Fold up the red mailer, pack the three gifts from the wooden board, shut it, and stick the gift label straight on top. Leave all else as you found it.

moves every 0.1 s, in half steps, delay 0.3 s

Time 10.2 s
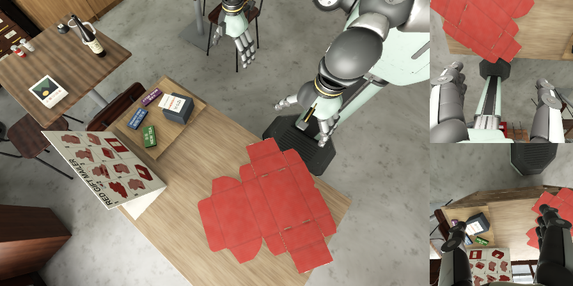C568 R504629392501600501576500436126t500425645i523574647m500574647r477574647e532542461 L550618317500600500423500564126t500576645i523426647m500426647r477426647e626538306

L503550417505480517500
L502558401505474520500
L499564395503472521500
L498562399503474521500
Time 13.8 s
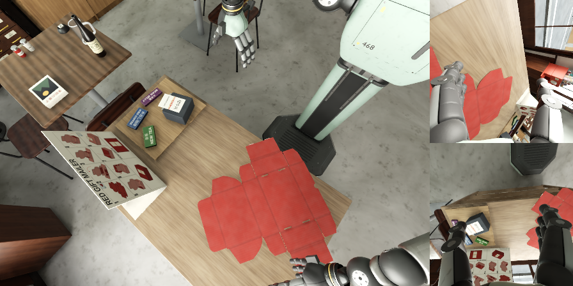C568 R504629393501600500576500436126t500425645i523574647m500574647r477574647e533543462 L543683210436574479429433478126t500576645i523426647m500426647r477426647e651601261

R489510512489500497500
R488514511487500495500
R488518511486500494500
R490524509485498492500
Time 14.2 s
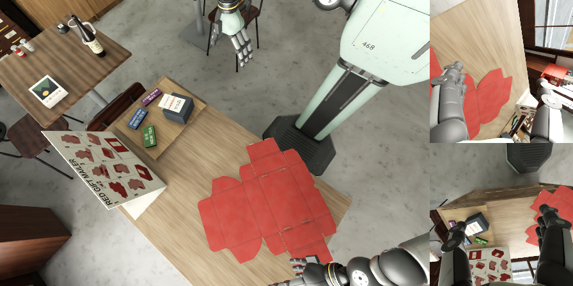C568 R502631395504600494576493435126t500425645i523574647m500574647r477574647e532547466 L543683210436574479429433478126t500576645i523426647m500426647r477426647e651601261

R491528505483496494500
R492532500482496492500e482562525
R496538493481492491500e475574520
R499544484481490491500e474576513
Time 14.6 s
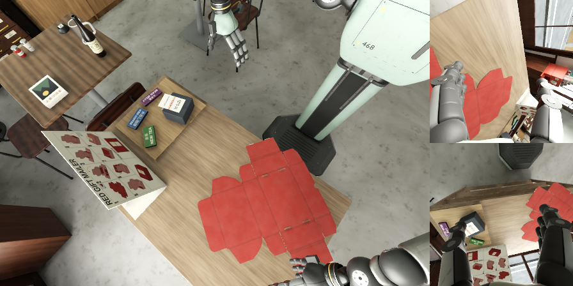C568 R499636396509598483576482437126t500425645i523574647m500574647r477574647e531556474 L543683210436574479429433478126t500576645i523426647m500426647r477426647e651601261

R504546478482488492500e474576507
R509550468482484492500e468584497
R514550455482480492500e462582485
R518550446481476493500e462580475
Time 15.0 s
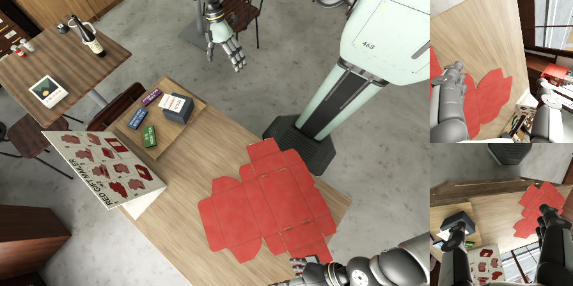C568 R498645394518594469577467446126t500425645i523574647m500574647r477574647e527571479 L543683210436574479429433478126t500576645i523426647m500426647r477426647e651601261

R523548439482474495500e459578464
R528544429485470498500
R533542424486468499500
R536536421487466504500e459552434
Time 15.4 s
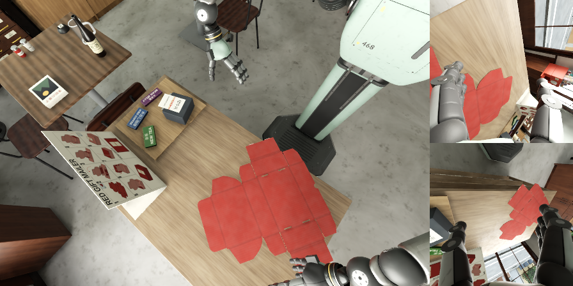C568 R501656383529587460582456464126t500425645i523574647m500574647r477574647e520588477 L543683210436574479429433478126t500576645i523426647m500426647r477426647e651601261

R536530421488464505500e460536426
R536524424491462508500e460522417
R536520427492460512500e460512412
R536516430495460515500e465498408
